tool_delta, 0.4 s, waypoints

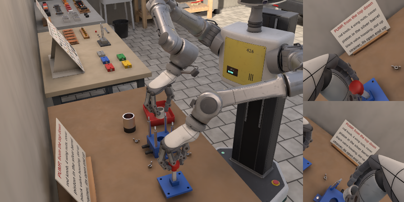R 5 593 944, 0 100 0, -94 0 -35, 21, tips 15 29 134, 25 61 135, 6 71 135, -11 62 132. L 41 663 732, 0 100 0, 94 0 34, 28, tips 15 -27 134, 26 -72 135, 7 -71 135, -11 -47 60. Camera 785, -2 51 86, 100 5 0

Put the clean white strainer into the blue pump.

R501500547500500503485t496513497i499496498m500494498r500496499 L500500499500500500485t499466488i497518494m499516494r500500500
